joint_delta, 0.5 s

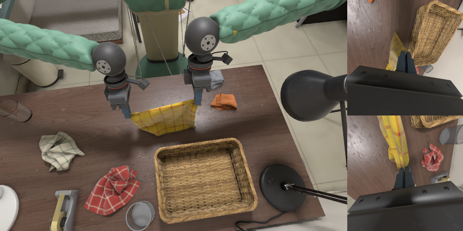R joints 94 45 -99 120 -113 78 -12, 732 -132 173, 37 1 -93, 93 0 37, 3. L joints 101 43 -101 121 72 -78 -10, 725 113 220, 38 0 -93, 93 0 38, 3. Torso joints 589. Base. Camera 997 16 740, -40 2 -92, 9 100 -1

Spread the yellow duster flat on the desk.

R485499478532487500535498 L483518477555482502540502 B500500500
